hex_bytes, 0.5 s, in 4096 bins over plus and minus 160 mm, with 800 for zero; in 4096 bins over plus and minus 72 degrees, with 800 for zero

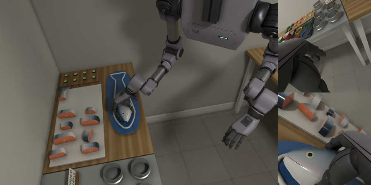R -168 956 885, 2 100 -1, -100 2 -2, 89, tips 15 -6 125, 25 94 126, 5 102 126, -15 94 122, -38 93 108. L 376 878 613, 0 100 0, 88 0 48, 96, tips 15 12 123, 26 -105 124, 5 -106 125, -16 -106 122, -40 -102 103. Base. Camera 1027, -5 68 73, 100 8 0

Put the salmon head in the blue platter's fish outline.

8207FF98081A8148183967F67577E58008817F38008597F7819812800800800800800800800800800800000800800800800800800800800800800800800800800800800800800
